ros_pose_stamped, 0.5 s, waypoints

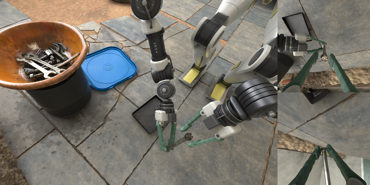R 575 15 114, 62 57 -54, -78 54 -33, 23. L 538 46 256, 27 -19 -95, 49 87 -3, 41. Camera 793 -37 747, -47 -29 -83, -62 78 8
right_pose: {position: {x: 0.5747, y: 0.0147, z: 0.1142}, orientation: {x: -0.474, y: 0.738, z: 0.081, w: 0.474}}
right_gripper: {position: 0.0227}
left_pose: {position: {x: 0.5381, y: 0.0457, z: 0.2558}, orientation: {x: 0.249, y: 0.954, z: -0.058, w: 0.155}}
left_gripper: {position: 0.0407}

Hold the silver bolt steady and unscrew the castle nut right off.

right_pose: {position: {x: 0.5746, y: 0.0147, z: 0.1149}, orientation: {x: -0.473, y: 0.738, z: 0.082, w: 0.474}}
right_gripper: {position: 0.0005}
left_pose: {position: {x: 0.5381, y: 0.0454, z: 0.2560}, orientation: {x: 0.717, y: 0.677, z: 0.031, w: 0.161}}
